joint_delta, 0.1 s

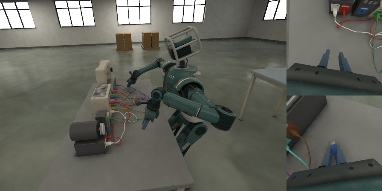R joints 81 91 -96 112 -134 66 82, 431 -545 25, 42 -45 -79, -73 -68 0, 17. L joints 74 97 -56 131 -86 82 25, 357 370 158, 37 -7 -93, -18 -98 0, 29. Torso joints 343. Base. Camera 417 1030 672, -8 -89 -45, -99 11 -3

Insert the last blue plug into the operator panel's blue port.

R529516547543540563462483 L500501500500500500500500 B500500500
